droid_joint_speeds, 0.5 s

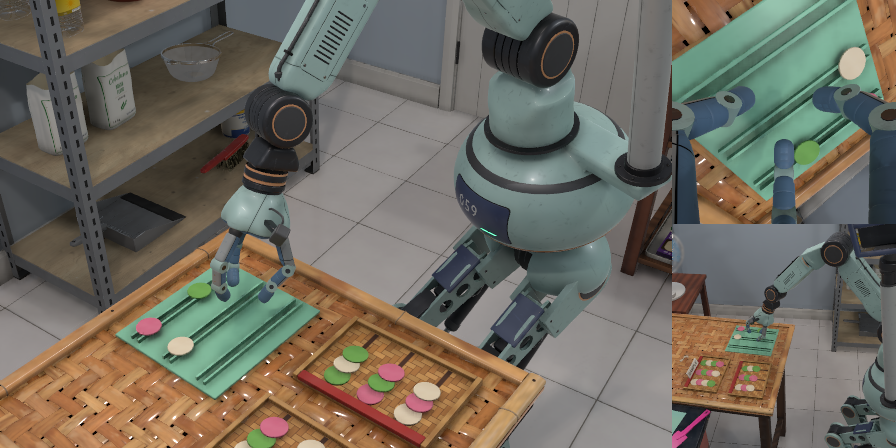R joints -6 26 103 14 19 33, 555 89 81, 36 14 -92, 73 -65 19, 51, tips 0 -34 146, 29 17 146, -29 17 147. Torso joints 172. Base. Camera 929 944 853, -43 -69 -58, -85 53 0

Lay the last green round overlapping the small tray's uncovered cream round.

[0.27, 0.17, -0.24, 0.35, 0.11, -0.54, 0.64, 0.000, 0.000, 0.000, 0.000, 0.000, 0.000, 0.000, 0.000, 0.000, 0.000, 0.000, 0.000, 0.000]
